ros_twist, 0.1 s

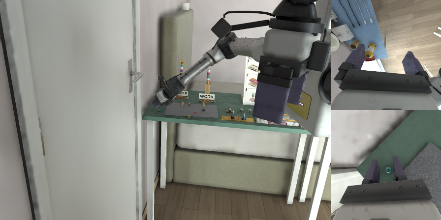R 452 -680 44, 45 -54 -71, -77 -64 -1, 34. L 342 432 451, 6 0 -100, -63 -77 -4, 94. Camera 544 833 598, -8 -93 -36, -100 8 2

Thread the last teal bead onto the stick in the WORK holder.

right_twist: {linear: {x: -0.007, y: 0.007, z: -0.064}, angular: {x: 0.00, y: 0.00, z: 0.00}}
right_gripper: {position: 0.034}
left_twist: {linear: {x: 0.000, y: 0.000, z: 0.000}, angular: {x: 0.00, y: 0.00, z: 0.00}}
left_gripper: {position: 0.094}
